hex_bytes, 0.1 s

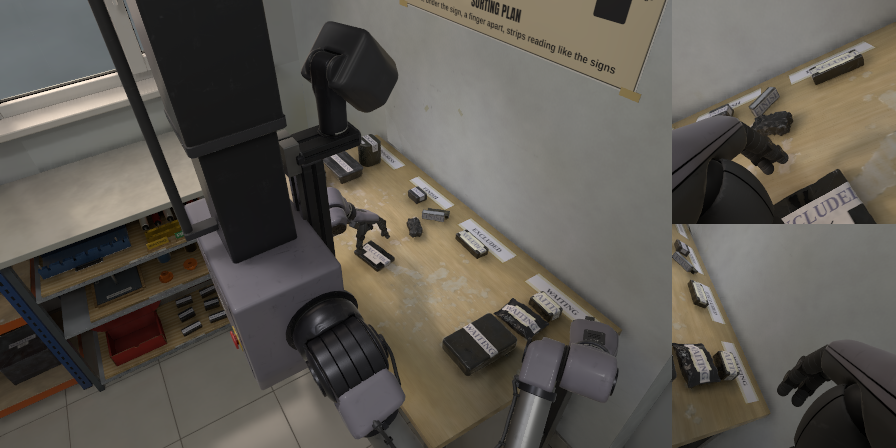R 409 851 529, 26 95 17, 37 -26 89, 73, tips 15 3 125, 24 90 125, 5 90 125, -11 40 66, -27 38 60. L 21 1013 1055, 11 99 -13, -77 0 -64, 95, tips 15 9 124, 26 -102 126, 5 -102 125, -11 -40 66, -27 -37 59. Base. Camera 1075, -6 66 75, 100 9 0

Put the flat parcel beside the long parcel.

8008008008008008003DF8008008008008008008008008008008008008008008007FE7FE834800800800024800800800800800800800800800800800800800800800800800800
